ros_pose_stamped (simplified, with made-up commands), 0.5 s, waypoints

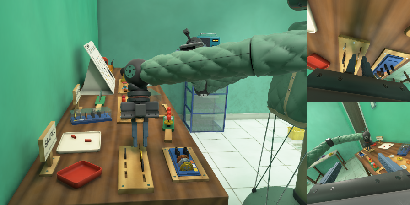R 595 -92 260, 38 92 -7, 90 -39 -20, 110. L 874 388 41, 1 34 -94, -100 4 1, 18. Base. Camera 962 1151 383, -16 -95 -27, -99 16 2
right_pose: {position: {x: 0.5953, y: -0.0922, z: 0.2600}, orientation: {x: -0.646, y: -0.345, z: -0.526, w: 0.433}}
right_gripper: {position: 0.1100}
left_pose: {position: {x: 0.8737, y: 0.3884, z: 0.0414}, orientation: {x: -0.683, y: 0.710, z: 0.122, w: 0.123}}
left_gripper: {position: 0.0177}
base: {forward: 0.0000, left: 0.0000, turn_left: 0.000}

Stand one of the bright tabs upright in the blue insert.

right_pose: {position: {x: 0.5952, y: -0.0921, z: 0.2602}, orientation: {x: -0.645, y: -0.346, z: -0.526, w: 0.432}}
left_pose: {position: {x: 0.8741, y: 0.3911, z: 0.0343}, orientation: {x: -0.684, y: 0.710, z: 0.117, w: 0.121}}
left_gripper: {position: 0.0000}
base: {forward: 0.0001, left: 0.0000, turn_left: 0.000}
